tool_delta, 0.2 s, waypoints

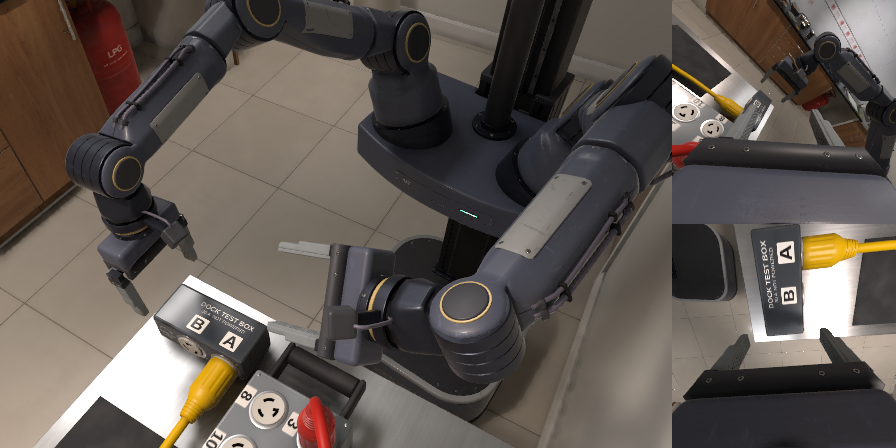R -257 696 479, 11 99 -6, -49 0 -87, 102. L -55 512 341, -77 42 47, 14 -61 78, 76. Camera 821, 0 76 64, 100 0 0

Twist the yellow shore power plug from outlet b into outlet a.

R500500492500500500500 L500500500
